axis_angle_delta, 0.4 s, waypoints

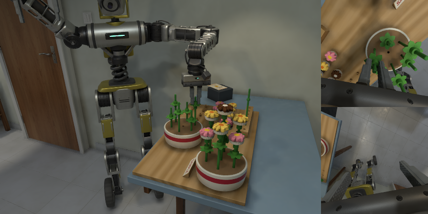R 401 -268 552, 0 0 -100, 0 -100 0, 110. L 494 289 201, 0 0 -100, -10 -99 0, 15. Base. Camera 1354 -16 572, -90 16 -40, 19 98 -4

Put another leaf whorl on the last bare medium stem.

left position: 0.0 0.0 -1.1; rotation: 0.20 -0.29 -0.94 0.5; gripper: 1.0
base: 0.0 0.0 0.0
